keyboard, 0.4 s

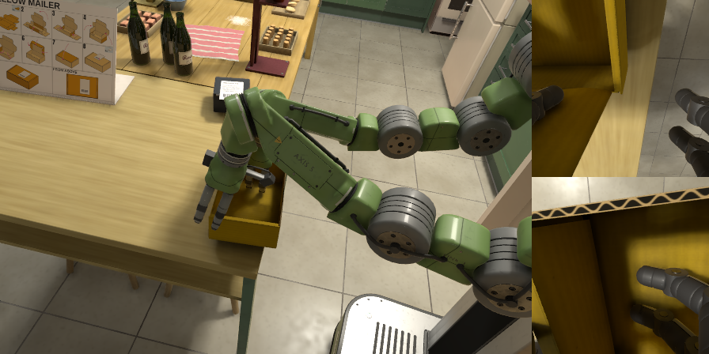R 45 741 740, -1 100 4, -21 4 -98, 41, tips 18 -36 147, 18 21 141, -18 16 142, -18 -32 147. L -54 605 534, -23 97 9, -21 5 -98, 92, tips 18 53 146, 18 -55 146, -18 -54 146, -18 53 146. Base. Camera 1538, 6 70 71, 100 -9 0

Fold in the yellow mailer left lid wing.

R> z8 L> a3 f1 w4 index 0 1 0
